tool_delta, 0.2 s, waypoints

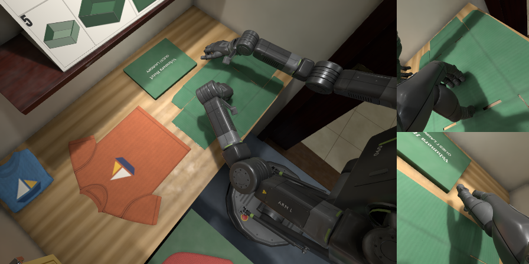R 134 833 669, -2 100 1, -77 -2 64, 0, tips 64 96 79, 23 81 105, 5 84 111, -14 78 106, -31 69 91. L 155 840 458, 0 100 0, -65 0 -76, 55, tips 15 -13 124, 21 -83 125, 4 -82 125, -12 -84 122, -28 -86 109. Base. Camera 857, 6 93 36, 100 -6 0

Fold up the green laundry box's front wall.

R500500500500500500500t500500500i500500500m500499501r500501500l500501500 L502501496498500495541t500527498i499479500m500461496r500480500l500484493 B500501500
